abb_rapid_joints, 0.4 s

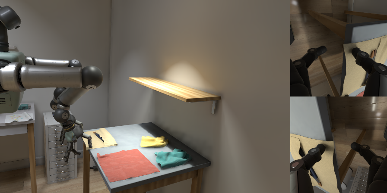R joints 96 15 -128 131 -70 -44 24, 417 -106 -1, 47 0 -88, -88 -2 -47, 51, tips 0 -37 145, 23 103 129, 0 32 147, -23 101 130. L joints 93 16 -126 133 -75 -47 29, 404 113 -2, 47 0 -88, 88 1 47, 50, tips 0 36 145, 23 -103 129, 0 -32 146, -23 -101 131. Torso joints 699. Base. Camera 252 -1187 560, 42 88 -22, 91 -42 7
T_ROB_R: MoveAbsJ [95.8,15.2,-127.5,130.7,-69.9,-44.4,24.0], vmax, fine, tool0;
T_ROB_R: g_MoveTo 51.3;
T_ROB_R: Set_thumb [0.0,-36.7,145.2];
T_ROB_R: Set_index [23.0,102.6,129.1];
T_ROB_R: Set_middle [0.0,32.3,146.5];
T_ROB_R: Set_ring [-23.0,101.4,130.3];
T_ROB_L: MoveAbsJ [92.8,16.4,-125.8,132.8,-75.1,-46.8,28.6], vmax, fine, tool0;
T_ROB_L: g_MoveTo 50.5;
T_ROB_L: Set_thumb [0.0,36.0,144.9];
T_ROB_L: Set_index [23.0,-102.7,129.0];
T_ROB_L: Set_middle [0.0,-32.1,146.4];
T_ROB_L: Set_ring [-23.0,-100.5,131.0];
Set_torso [699.5];
Set_base [0.0,0.0,0.0];

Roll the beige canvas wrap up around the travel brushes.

T_ROB_R: MoveAbsJ [95.8,15.3,-127.5,130.6,-69.7,-44.3,23.5], vmax, fine, tool0;
T_ROB_R: g_MoveTo 44.5;
T_ROB_R: Set_thumb [0.0,-35.2,145.0];
T_ROB_R: Set_index [23.0,102.5,129.2];
T_ROB_R: Set_middle [0.0,25.3,146.5];
T_ROB_R: Set_ring [-23.0,102.7,129.1];
T_ROB_L: MoveAbsJ [92.9,16.6,-125.8,132.7,-74.9,-46.8,28.1], vmax, fine, tool0;
T_ROB_L: g_MoveTo 43.8;
T_ROB_L: Set_thumb [0.0,34.6,145.0];
T_ROB_L: Set_index [23.0,-102.8,128.9];
T_ROB_L: Set_middle [0.0,-25.1,146.4];
T_ROB_L: Set_ring [-23.0,-102.9,128.8];
Set_base [-0.1,0.1,0.0];
